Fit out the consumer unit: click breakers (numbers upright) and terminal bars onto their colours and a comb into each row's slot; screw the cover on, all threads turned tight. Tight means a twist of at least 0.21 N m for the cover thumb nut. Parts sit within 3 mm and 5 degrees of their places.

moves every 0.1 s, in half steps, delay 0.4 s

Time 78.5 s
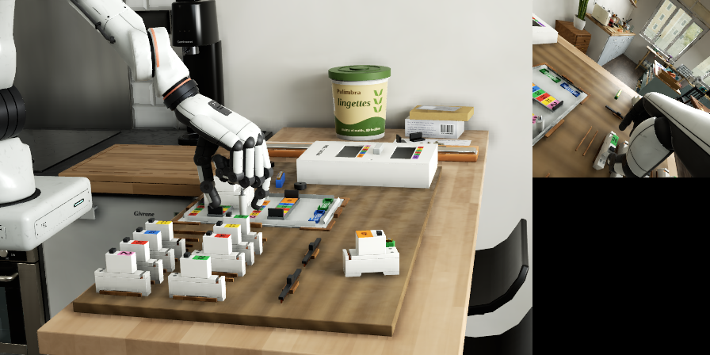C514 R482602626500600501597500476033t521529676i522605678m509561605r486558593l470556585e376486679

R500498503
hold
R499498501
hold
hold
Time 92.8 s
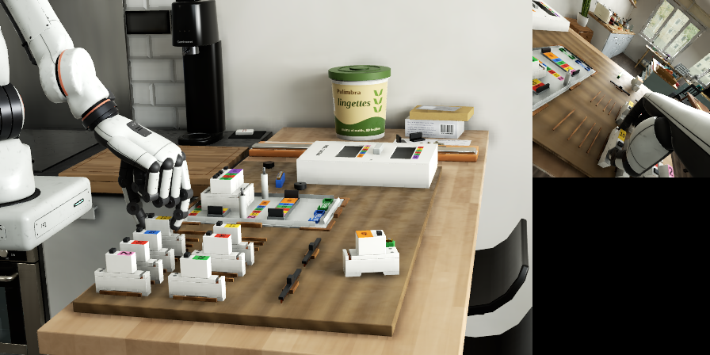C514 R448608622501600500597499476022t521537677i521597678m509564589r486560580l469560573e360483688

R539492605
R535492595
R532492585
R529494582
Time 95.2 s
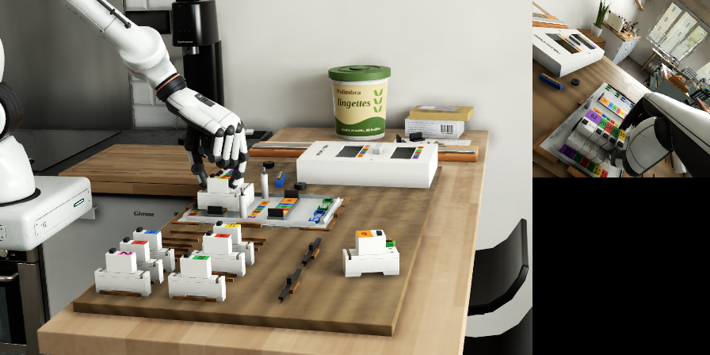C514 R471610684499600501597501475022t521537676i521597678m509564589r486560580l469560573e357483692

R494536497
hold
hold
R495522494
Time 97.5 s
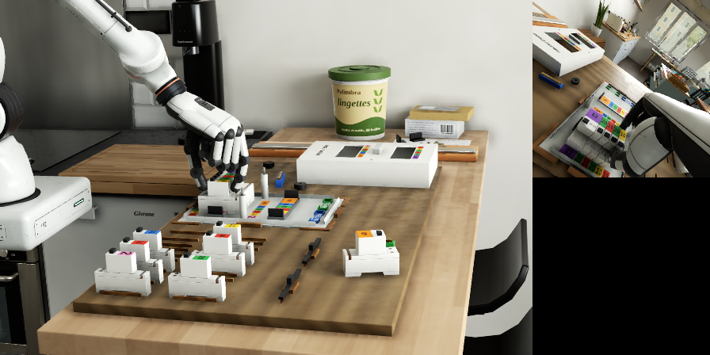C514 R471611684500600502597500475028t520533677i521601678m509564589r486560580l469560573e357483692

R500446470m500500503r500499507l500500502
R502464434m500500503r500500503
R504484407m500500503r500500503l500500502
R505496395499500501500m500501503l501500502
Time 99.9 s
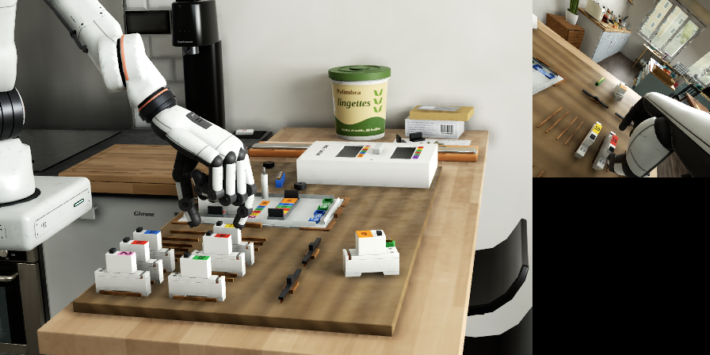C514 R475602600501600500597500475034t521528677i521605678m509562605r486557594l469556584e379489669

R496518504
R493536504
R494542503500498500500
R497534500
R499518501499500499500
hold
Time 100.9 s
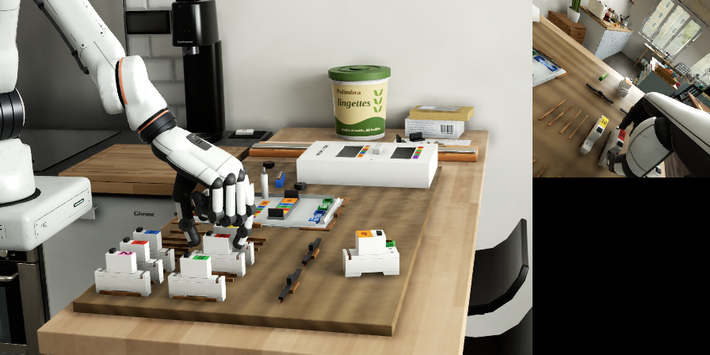C514 R474611600501600500597499475034t521528677i521605678m509562605r486557594l469556584e382491666

Rt500505500i500494500
Rt500504500i500494500
Rt500504500i500498500
Rt500500499i500498500
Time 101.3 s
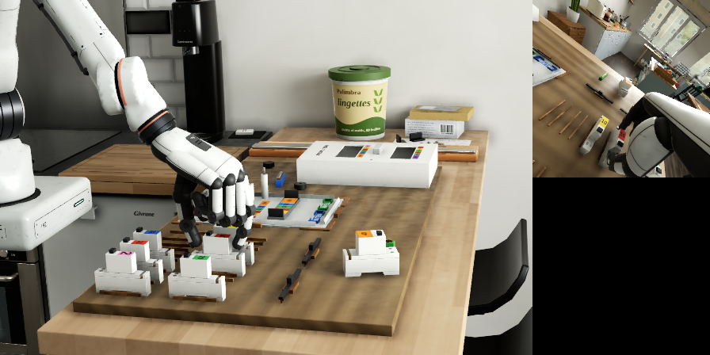C514 R475611600501600500597499475031t521530677i521602678m509562605r486557594l469556584e382491666

Rt501508498i501490497m500500498r500500498l501500499
Rt501516496i502481495m500499495r500500496l501501496
Rt502523495i503477494r500500496
Rm500500495r500500496l501501496
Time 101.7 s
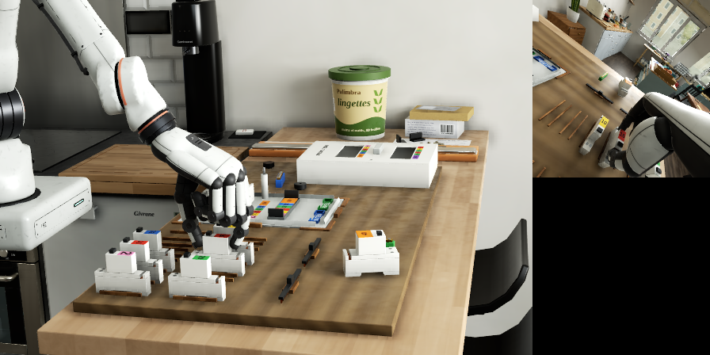C514 R475611600501600500597499475024t521534676i521598679m509562605r486557594l469556584e382490666

Rm500500495r500500496l501501497
Rr500500496l501501497
Rm500500496r500501496l500501497
Ri503478494m500500496r500501496l500501497
R499496501
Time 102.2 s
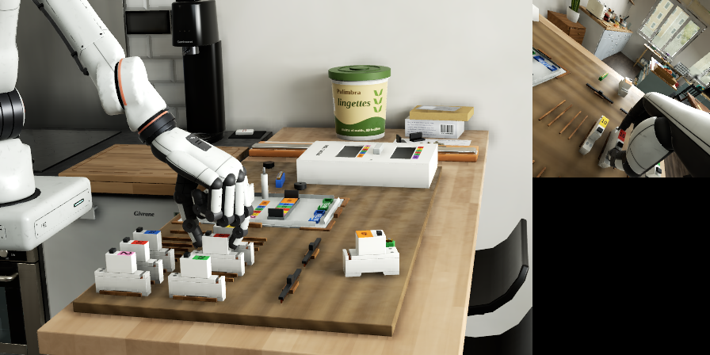C514 R475611600501600500597499475022t522536676i522596678m509561599r486557589l470557580e382491666

R499482501m500501496r499501496l500501497
R499464501
R499440501
R498422507m500502498r500502498l500500499
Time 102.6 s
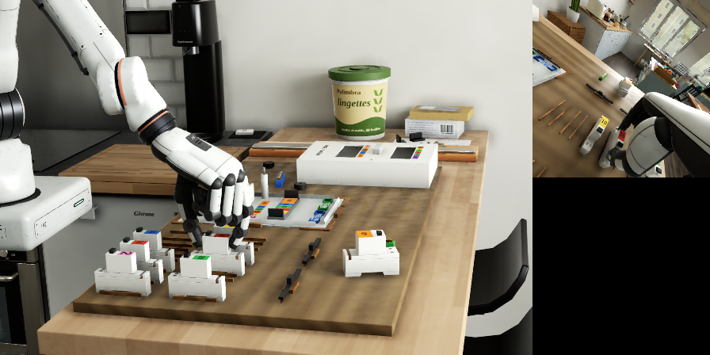C514 R475611600501600500597499475022t522536676i522596678m509561594r486558584l470558576e382491666

R497416538
R492424575
R491454606
R490482623
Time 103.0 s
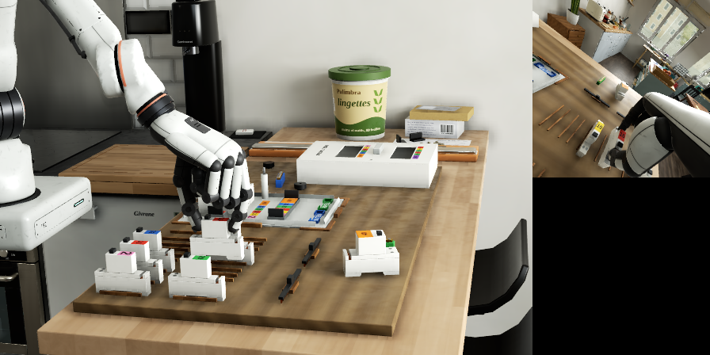C514 R474602601501600500597499475022t522536676i522596678m509562590r486558581l469559573e379489669

R490500628
R490502626
R493504626
R491502627
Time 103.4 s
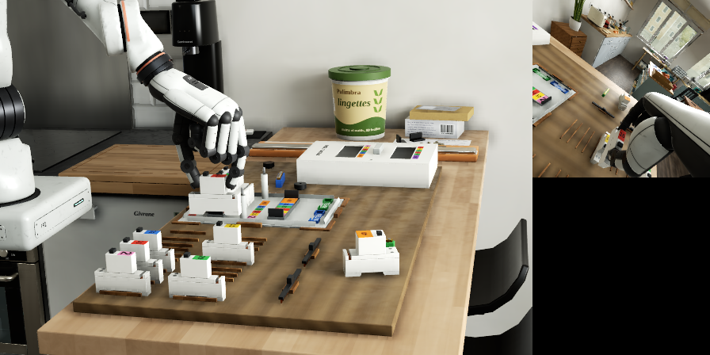C514 R473590618501600500597499475023t521536676i522596678m509564589r486560580l469559573e369484681

R491502627
R491506624
R492518616503498500500
R494534606
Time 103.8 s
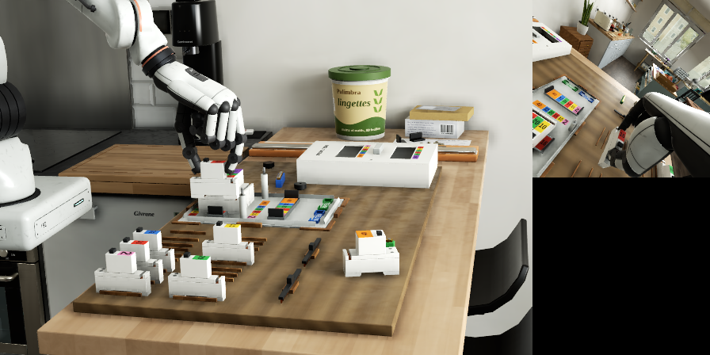C514 R472591646501600499597499475023t521536676i522596678m509564589r486560580l469559573e357483692

R495550572
R497558535
R499540511
hold
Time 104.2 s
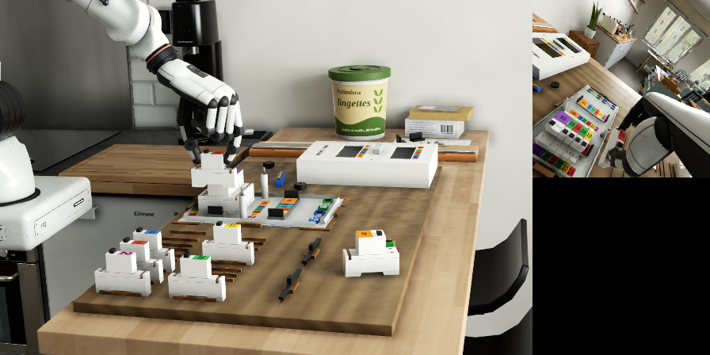C514 R470593672501600499597499475023t521536676i522596678m509564589r486560580l469559573e346484694

hold
hold
hold
hold
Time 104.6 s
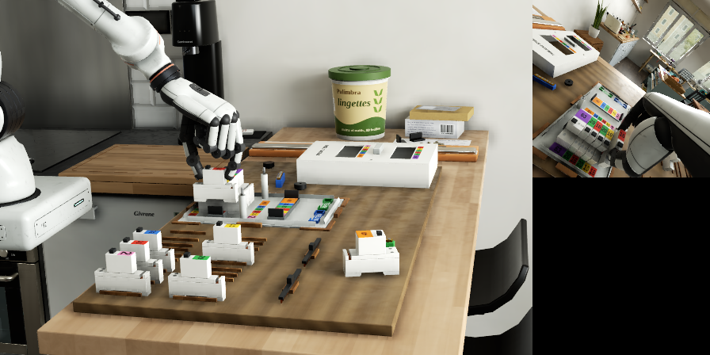C514 R470603679501600500597499475023t521536676i522596678m509564589r486560580l469559573e350483693

R499500496
hold
hold
R499498499
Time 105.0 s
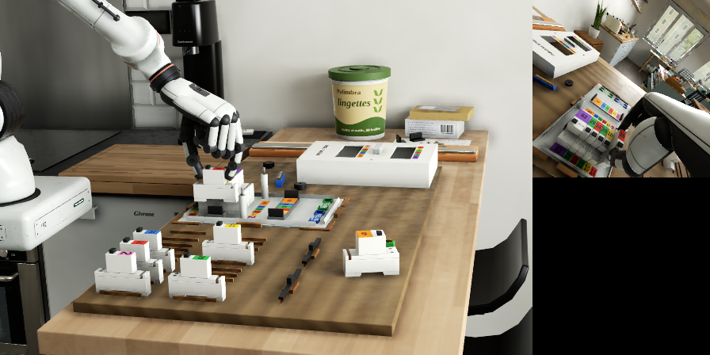C514 R470603679501600500597499475023t521536676i522596678m509564589r486560580l469559573e350483693

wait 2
R501512501501502501500
R503526503
R503534503501500501500
R500532500
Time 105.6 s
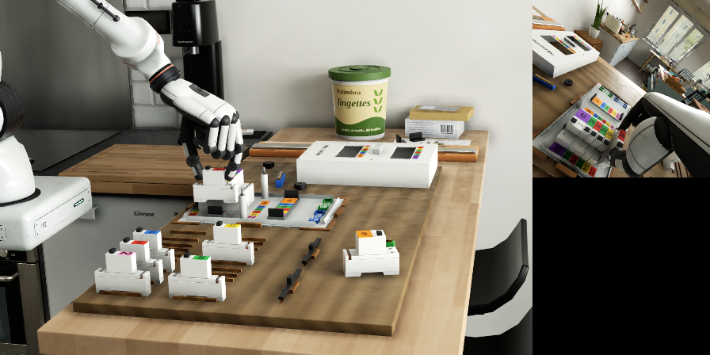C514 R470603679501600500597499475023t521536676i522596678m509564589r486560580l469559573e350483693

R499530499
R497528500
R497534500
R496544498
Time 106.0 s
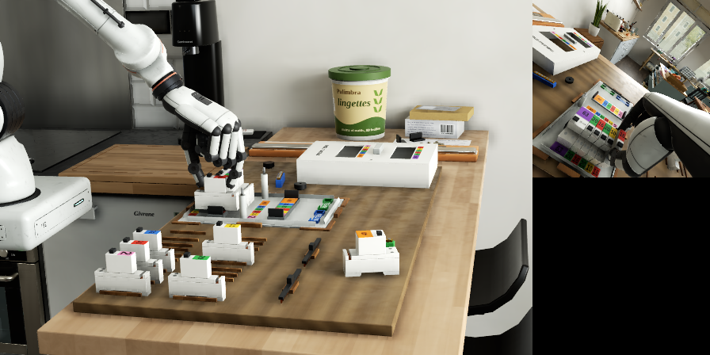C514 R470608680500600501597501475023t521536676i522596678m509564589r486560580l469559573e355483692

R496538498501500501500
hold
hold
R493524493
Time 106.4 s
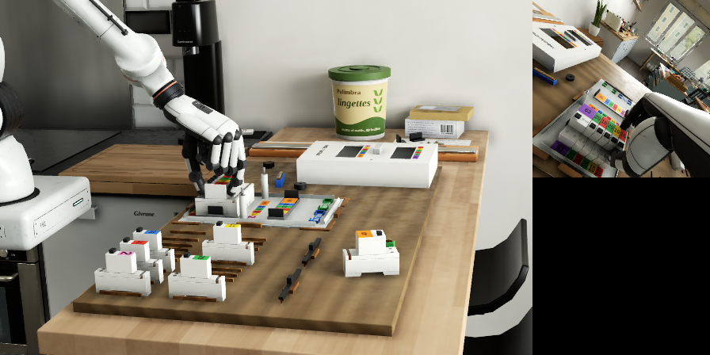C514 R471612680501600501597499475024t520534676i522594677m509564589r486560580l469559573e359483692

R493510493
R493500493
R494490497
R496490498
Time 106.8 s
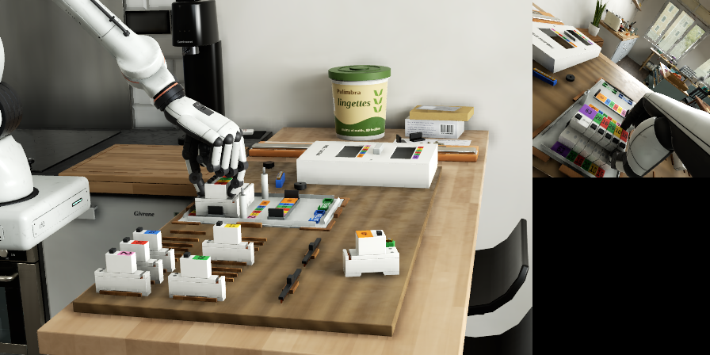C514 R471612680500600502597500474024t519534676i521594677m509564589r486560580l469559573e359483692

hold
hold
Rt501516496i502483495r500501499
Rt500505499i500494499r500501500
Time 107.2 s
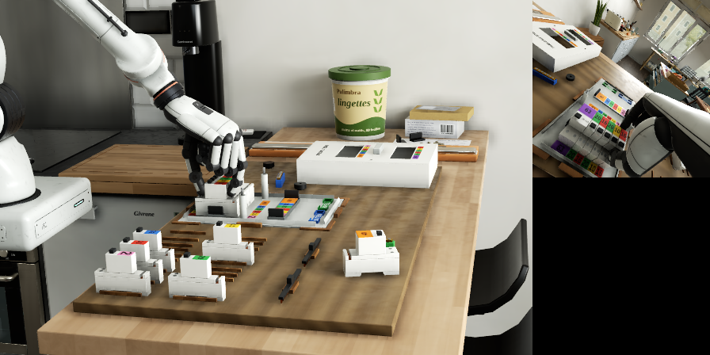C514 R471612680500600502597501474023t521536676i522596678m509564589r486560580l469559573e357483692

Rt500499500i500501500r500499500
Rt500499500i500501500r500499500
Rt500498500i500502500
Rt500498500i500502500
Rt500497500i500502500
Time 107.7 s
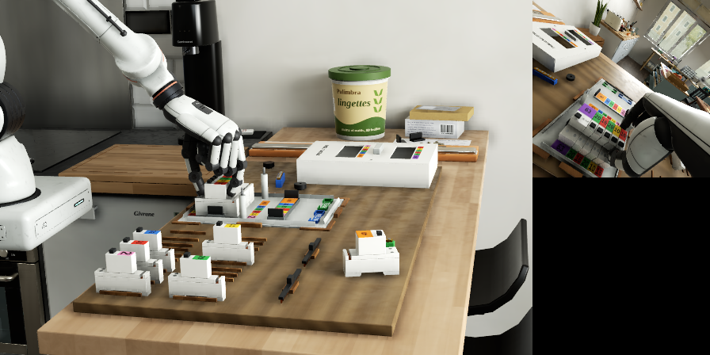C514 R470611680500600502597500475024t521535677i522597678m509564589r486561580l469559573e357483692

Rm500500501r500500501l500500501
R500496500t500500499i500500499m500499507r500499502l500500504
R500470497500502500500t500501500i499500500m500499508r500498508l500499505
R506446489500504500500m499500508r500498506l501497508
R530446462500516500500t500501500m499500508l501498505
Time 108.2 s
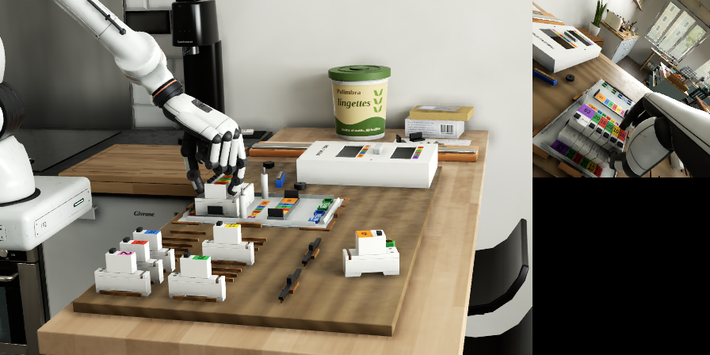C514 R470611679500600502597500475030t521531677i522600678m509564589r486560580l469559573e357483692

R553466433500528500500t500501500m500499507r500500503
R568484417499536501500m500498506r500500503l500500502
R572496410499538501500m500500503l500500502
R574502409497538500500m500500502r500500503l500500502
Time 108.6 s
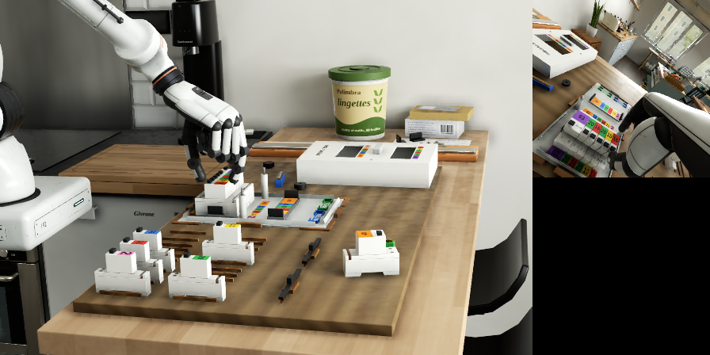C514 R472603678500600502596500472029t521532677i521601678m509563598r486557587l469557580e353483692

R572504407496540498500r500500503l501500502
R571502408496540498500l501499501
R572502407496540498500r499500503l501499501
R572502410496540498500
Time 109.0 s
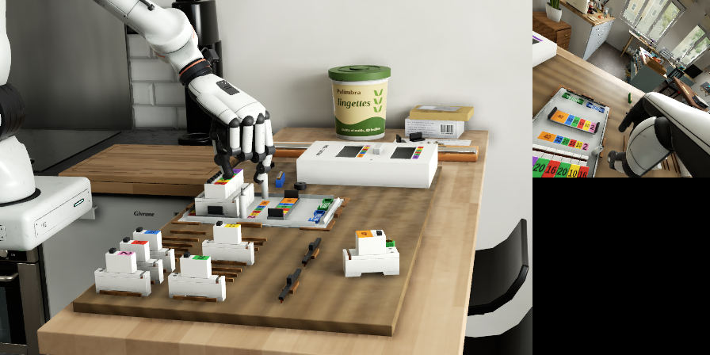C514 R489600657499600503583502444027t521533677i521601678m509562604r486557590l469557583e371484689

R572502410496540498500
R571502408496538498500
R572504407496540498500
R572504410496540498500
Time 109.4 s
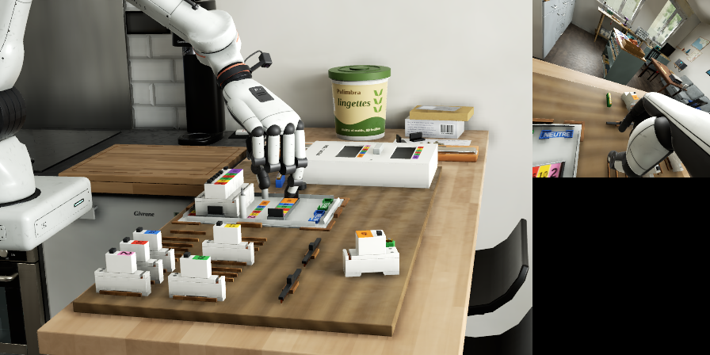C514 R502600640500600502565502424027t521533677i521601678m509562605r486557593l470556584e386488685

R569502413494538497500
R559502422494532497500
R551502434496528498500
R547502438497526497500
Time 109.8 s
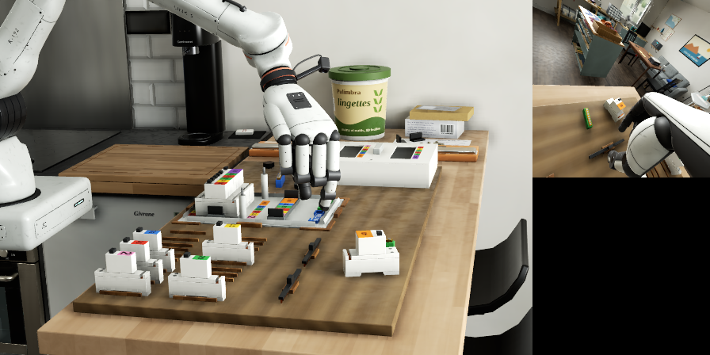C514 R518601620500600502540502408027t521533677i521601678m509562605r486557594l470556584e405499677

R541504447499522499500
R533502456497518500500
R521500475497512500500
R506500492
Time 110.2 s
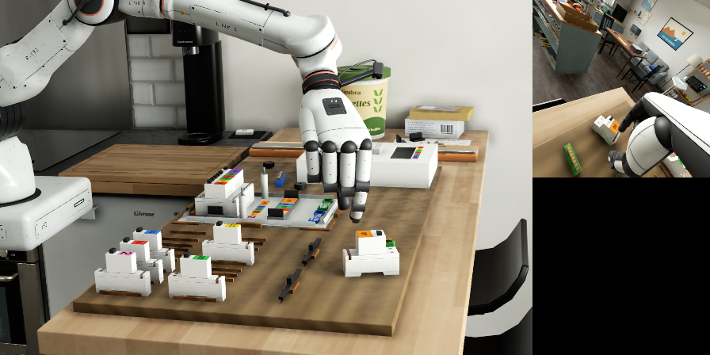C514 R531601604501600501517501401027t521533677i521601678m509562605r486557594l470556584e422516670

hold
hold
hold
hold
